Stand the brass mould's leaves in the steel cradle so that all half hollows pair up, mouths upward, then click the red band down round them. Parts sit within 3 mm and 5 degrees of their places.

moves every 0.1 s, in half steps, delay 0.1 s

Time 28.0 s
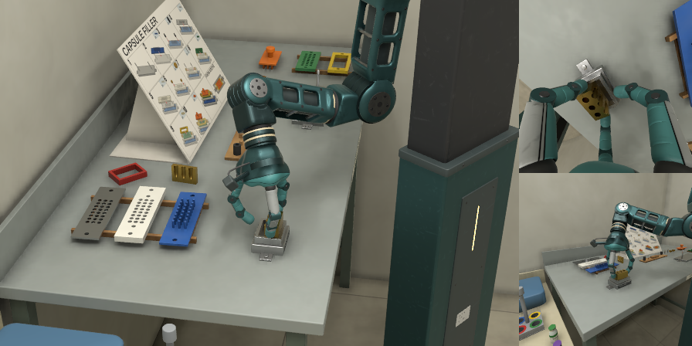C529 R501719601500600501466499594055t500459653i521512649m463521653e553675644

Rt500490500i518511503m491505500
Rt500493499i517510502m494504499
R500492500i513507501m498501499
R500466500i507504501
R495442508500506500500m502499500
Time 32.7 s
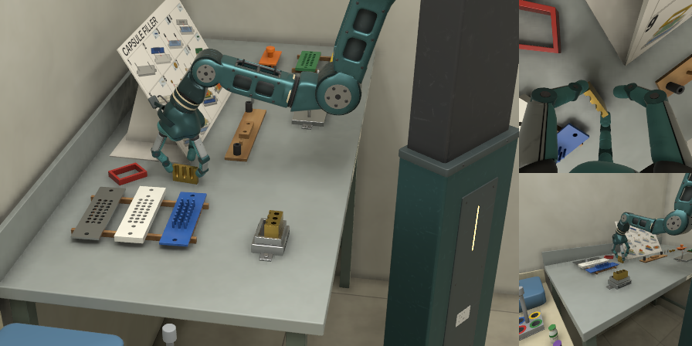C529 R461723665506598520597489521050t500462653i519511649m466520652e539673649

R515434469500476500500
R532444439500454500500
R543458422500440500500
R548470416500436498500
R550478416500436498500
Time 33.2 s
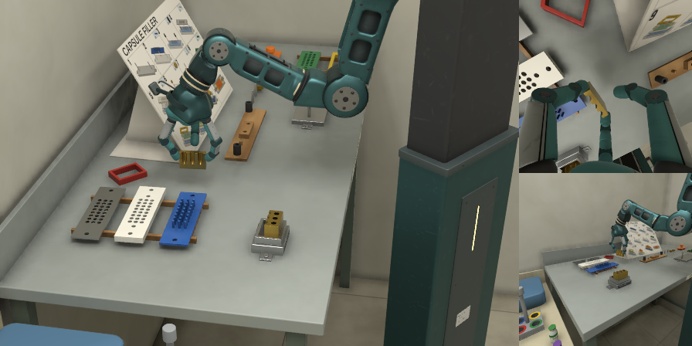C529 R466709654500598521587490548050t500462653i520511649m466520652e544673648

R548482416500436498500
R548486414498434498500
R550488412498434498500
R552490412498434498500
R554492413498434498500
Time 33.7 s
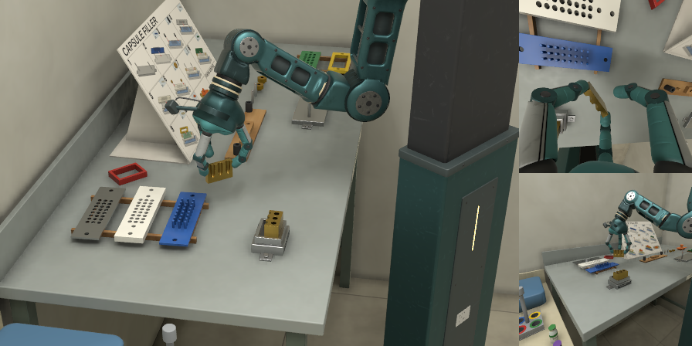C529 R479704632488598519545489588050t500462653i520511649m466520652e552675646

R552494414498434500500
R552498416498434500500
R550506418498436498500
R545516424498440498500
R531536449498460500500
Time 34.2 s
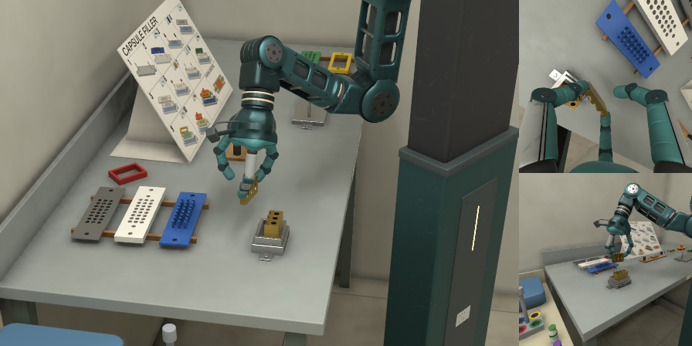C529 R492703609480598509487489598050t500462653i520511649m466520652e555675645

R514550479498482500500
R504536496
R502512500
hold
hold
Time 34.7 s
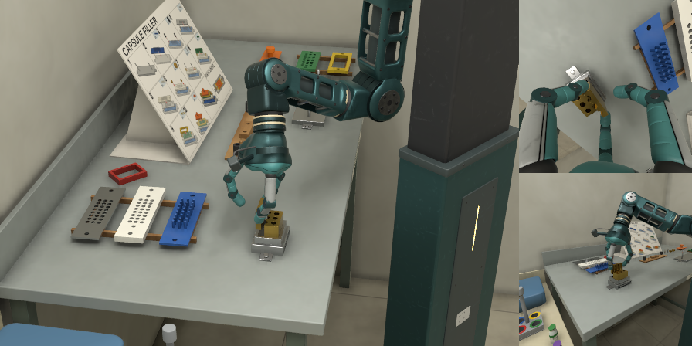C529 R496712602479598504468489594050t500462653i520511649m466520652e558675646

hold
R504502498
R506506499500498500500
R508508499
R506508499500498500500
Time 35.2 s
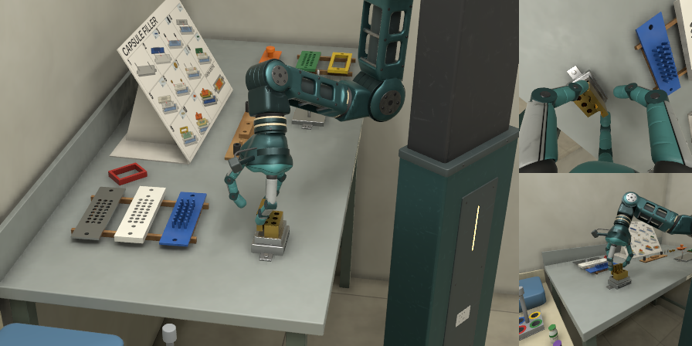C529 R497712602479598504468489594050t500462653i520511649m466520652e558675646

R504508500
R502510500
R500512500
R500512500
R500510500
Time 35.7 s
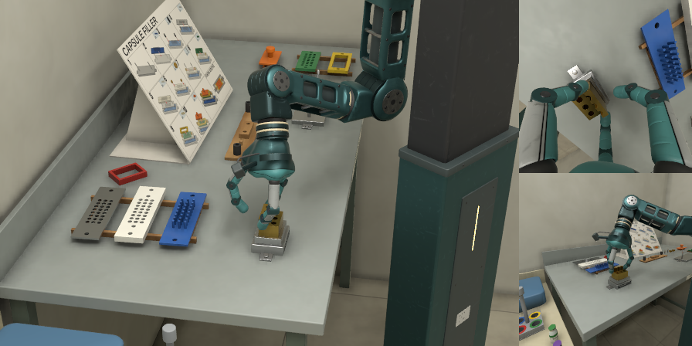C529 R498715601479598504467489594050t500462653i520511649m466520652e560675647

R500510500
R500510500
R500510500
R500508500
hold
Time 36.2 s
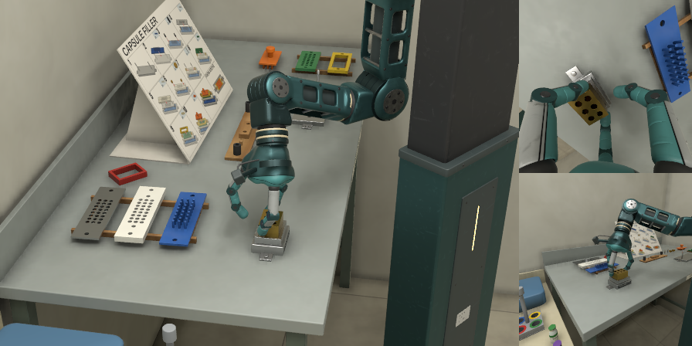C529 R498718601479598504467489594050t500462653i520511649m466520652e560675647

hold
Rt500507498m509495498
R500500500t500502500m502499500
Rt500499500i501500500m499500500
Rt500499500i502501500m499501500
Rt500498500i502501500m499501500
Rt500498500i503502500m498501500
Rt500493500i510506502m494503500
Rt500492500i516509503m493504500
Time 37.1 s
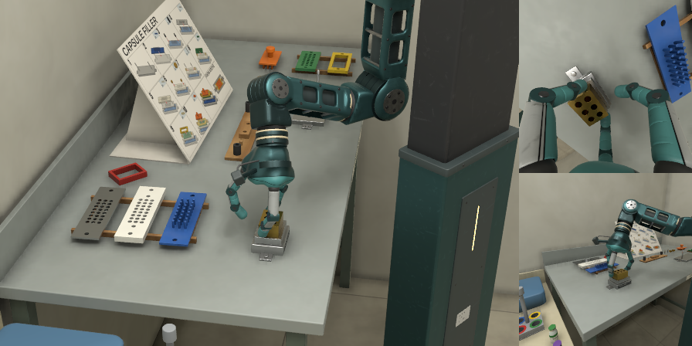C529 R498718601479598504467489594056t500459653i522513649m463521653e560675647

Rt500495500i515509503m496503500
R500492500t500499500m499500500
R500464500i505503501m502499500
R491442507500504500500
R461448535498520498500
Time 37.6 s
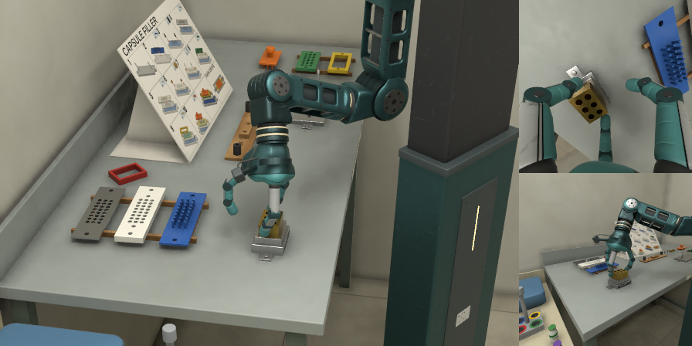C529 R498715601479598503467489594076t500453653i538522652m459524653e560675647

R428468564496538496500i501501500
R410486580496548496500
R406500586496550496500
R406506588496550496500
R404506586496548496500
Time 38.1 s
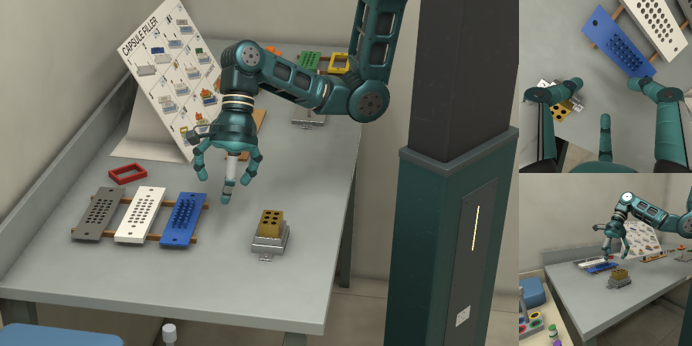C529 R477708620485599507503494600076t500453653i540523652m460523653e546674645

R404506584496548498500
R404506584496548498500
R406508586496548496500
R406510588496550496500
R406514586496548498500
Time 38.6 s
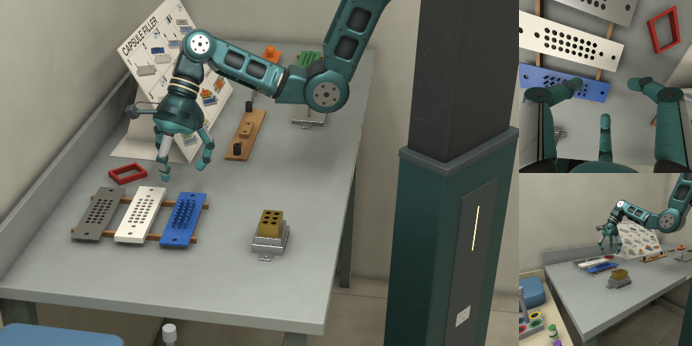C529 R453710643493599507546497589076t500453653i540523652m460523653e526668650

R406518582496548500500
R406524580496548500500
R415532575494544501500
R441544553496532502500
R471546528500518502500
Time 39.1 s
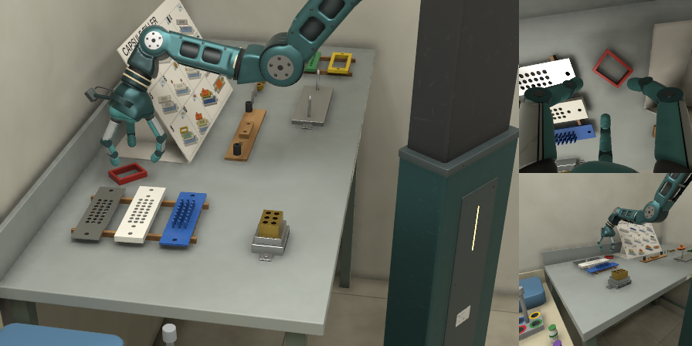C529 R431715663497600504577499564076t500453653i540523652m460523653e510659658

R491530509
R498510500
hold
R500500498
R500504500
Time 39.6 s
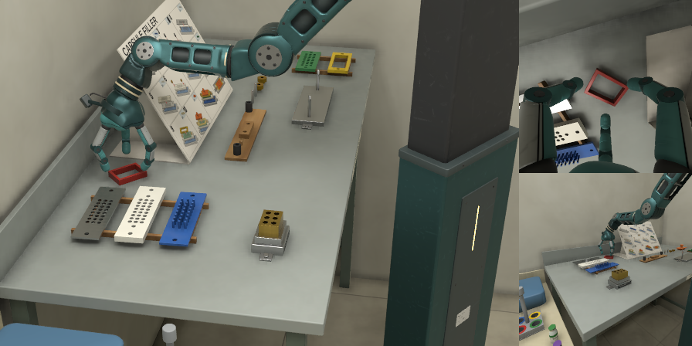C529 R427721667497600504582500558076t500453653i540523652m460523653e507656659

R498516500
R498526500
R500530498
R502526498
R502514500
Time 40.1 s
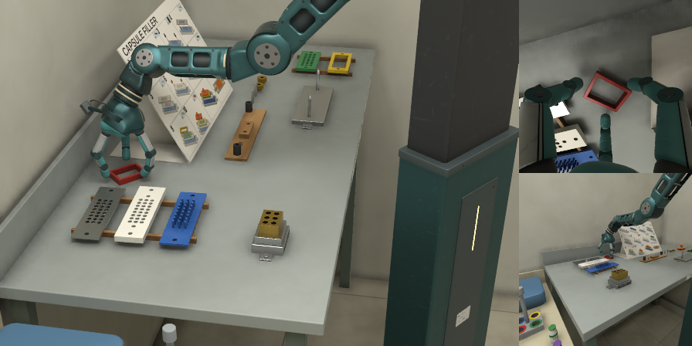C529 R427727666497600505582500558076t500453653i540523652m460523653e506655659

R500504500
hold
hold
R500502500t500504500i497498500m503498500
R500504500t500509500i492496500m508495500
Rt500512500i490494500m511494500
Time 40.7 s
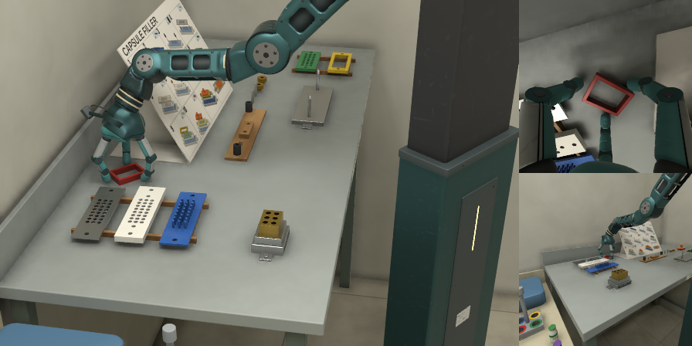C529 R427728666497600505582500558073t500455653i539522652m461523653e506655659

Rt500513500i490494500m511494500
R500502500t500513500i490494500m511494500
Rt500506498i492496498m508495497
Rt500516493i476487490m524486489
Rt500526486i463479478m537479478
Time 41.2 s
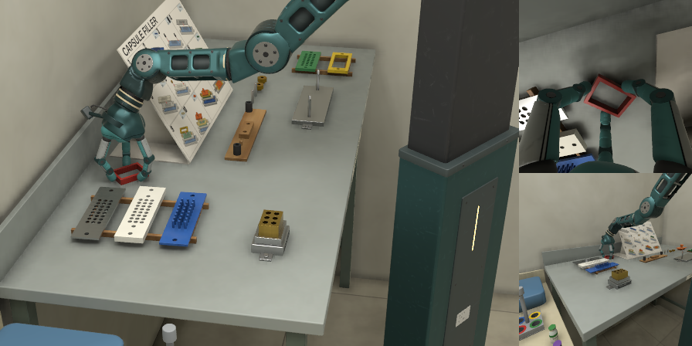C529 R427728666497600504582500558054t500467652i531518653m469518653e505654660

Rt500529485i460478475m540477475
Rt500527487i461478476
R500494500i461478476m539478476
R500470500i461479476m540478476
R504444496500498500500i461479476m540478476
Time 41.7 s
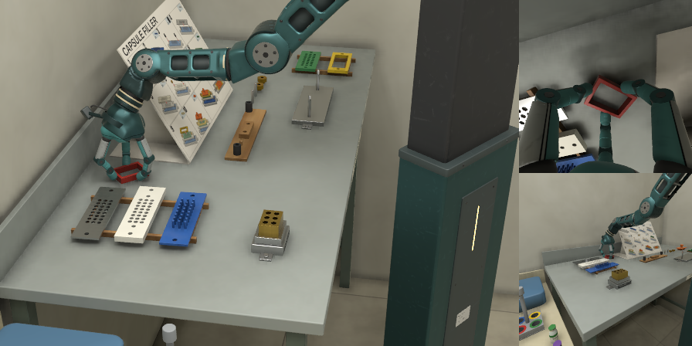C529 R427727666497600505582500558051t500470651i531518652m469518652e505655659

R533438473500490500500i461479476m540479476
R565446446500482500500i461479476m540479476
R591460432502480498500i460479476m540479476
R597468427502478496500t500525489i460480476m540479476
R597474425502476496500i460480476m540479476
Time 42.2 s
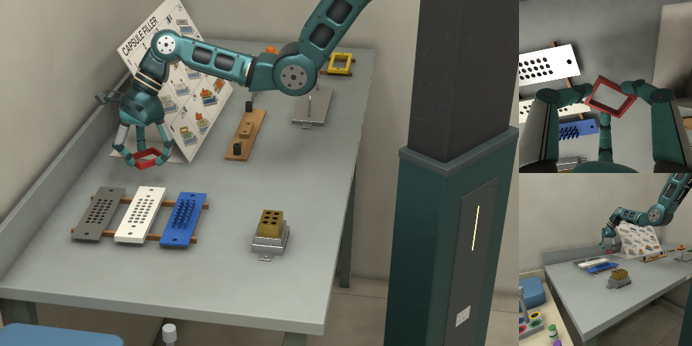C529 R444713653496600505572499569051t500470651i531518652m469518652e523667652

R593476422500474498500i460480476m540480476
R592480418500474498500i460480476m541480476
R590482416500474498500i460480476m541480476
R592484416498474498500i460481476m541480476
R594484416498474498500i460481476m541480476
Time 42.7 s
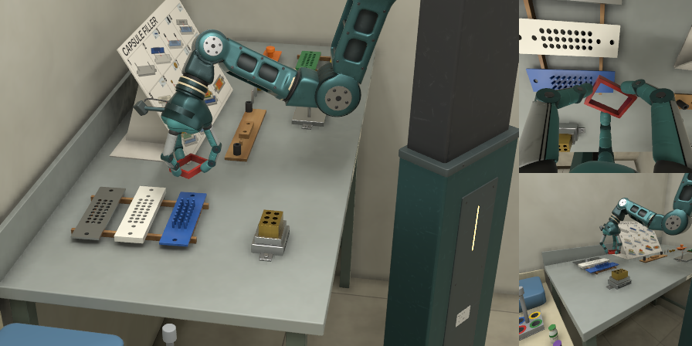C529 R465708634495600506556498583051t500470651i531518652m469518652e538672647

R594486416500472498500i459481476m541481476
R592488416500472498500i459481476m541481476
R590492416500474498500i459481476m541481476
R588494416498474498500i459482476m541481476
R590500414498472498500i459482475m542481475
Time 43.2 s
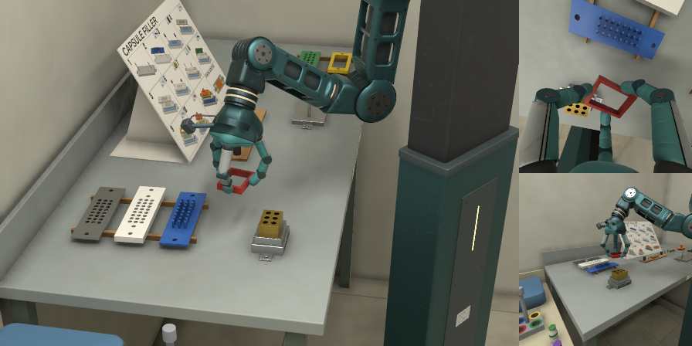C529 R492704609495600505532497595051t500470651i530518652m469518652e556675645

R584512421498474498500t500524489i459482475m542481475
R555534449498484498500i459482475m542481475
R524548478498494498500i459482475m542481475
R505536494t500524490i459482475m542481475
Ri458482475m542481475
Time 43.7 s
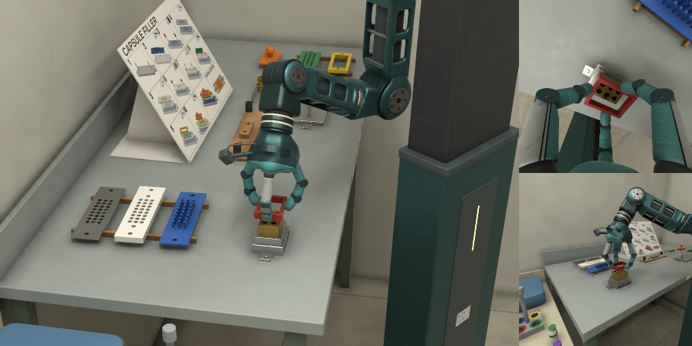C529 R504712598495600504520497598051t500470651i530518652m469518652e562675649

Ri458482475m542481475
R500500500i458482475m542481475
Rt500523490i458482475m543481475
R500504500500498500500i458482474m543481474
R500508502i458482474m543481474
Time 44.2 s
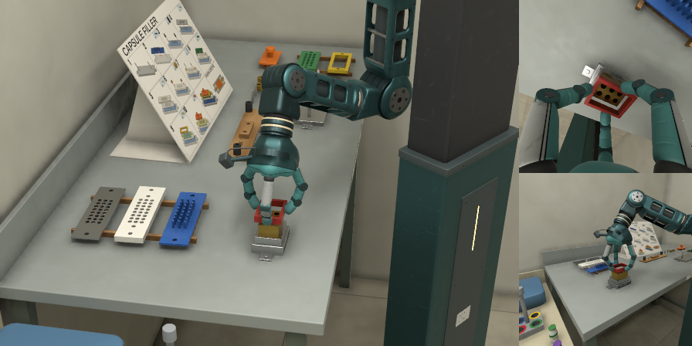C529 R504712598495600503519498598051t500470651i530518652m469518652e562675649

R500512502i458482475m543482474
R500512500i458483475m543482474
R500512500i458483475m543482474
R500510500t500522491i458483475m543482474
R500510500i458483475m543482474
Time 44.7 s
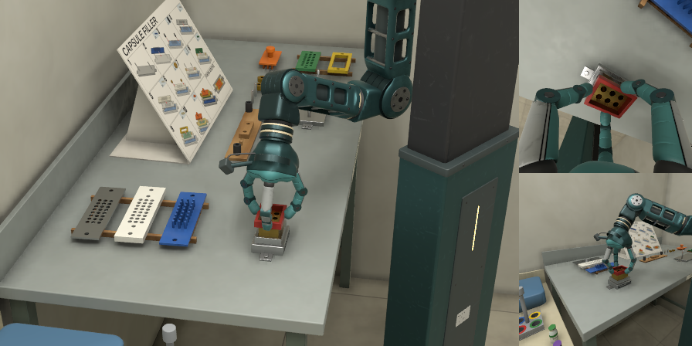C529 R504715598495600503519497598051t500470651i530518652m469518652e563675649

R500512500i458483475m543482474
R500512502i458483475m543482474
R500510500i458483475m543482474
R500510500i458483475m543482474
R500512500i458483475m543482474
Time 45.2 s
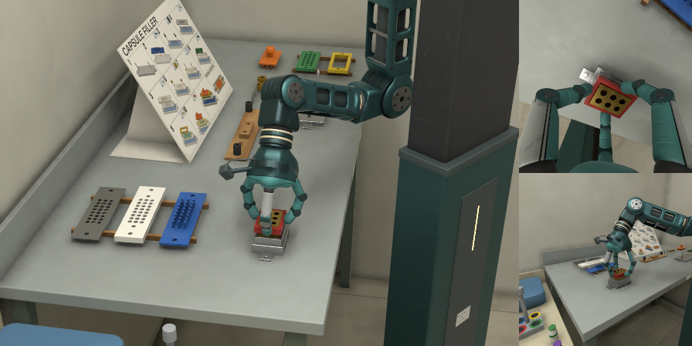C529 R504718598495600503519498598051t500470651i530518652m469518652e563675650

R500512500i458484475m543483475
Rt500521492i458484475m543483475
R500502500i457483474m543483474
Ri457484474m543483474
Ri458484475m543483475
Ri458485476m542484476
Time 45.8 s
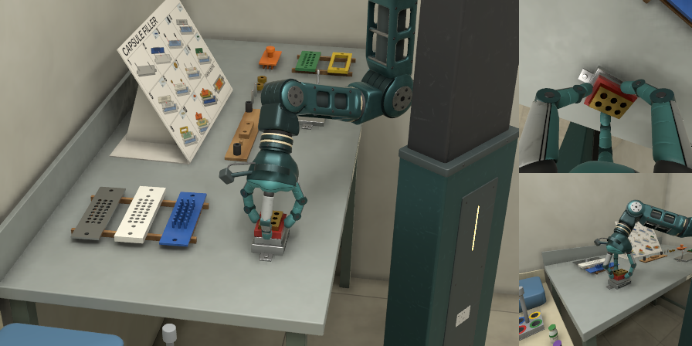C529 R504720598495600503519498598051t500470651i530518652m469518652e564675650

R500506500i458485476m542484476
R500514500t500520492i458484475m543484475
R500520500i457484474m543484475
R500526500i458485475m542484476
R500530500t500527487i463479478m538478478
R500534502
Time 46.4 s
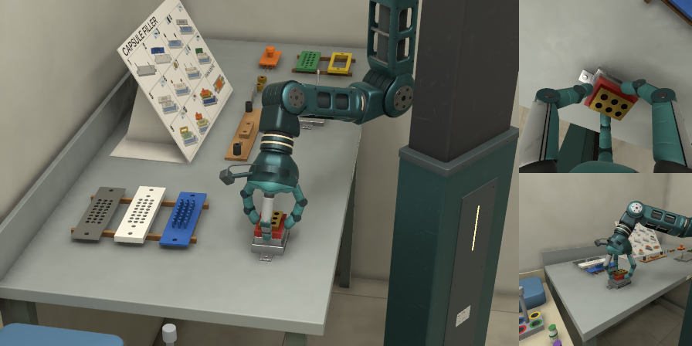C529 R504721597494600502519499598049t500472650i530518651m470518651e564675650

R502538504
R501538508t500521491i463479480
hold
hold
R501522510
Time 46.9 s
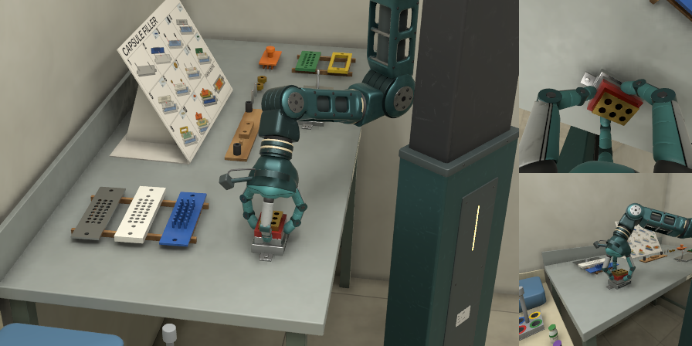C529 R504722596494600502519499598046t500476648i530518651m470518650e564675650

R501512506
R500504502502500498500
R500496502
R500496500
hold
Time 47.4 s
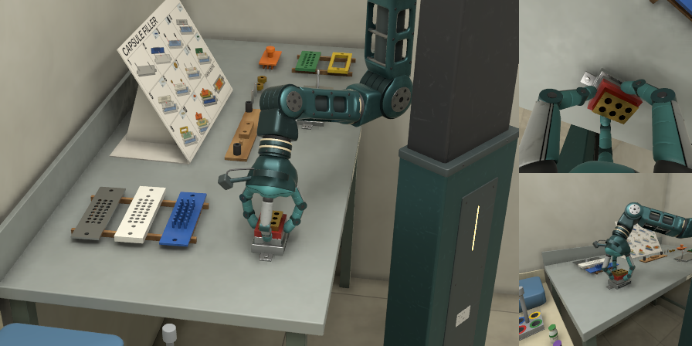C529 R504722596496600503519498598046t500477648i531518651m469518651e563675649

hold
R500500500t500510496i479488492m521488492
Rt500500499i499500500m501500500
Rt500499500i501500500m499500500
R500502500t500499500i501501500m499500500
Rt500498500i501500500m499500500
Rt500497500i501501500m499501500
Rt500485502i507504500m493504500
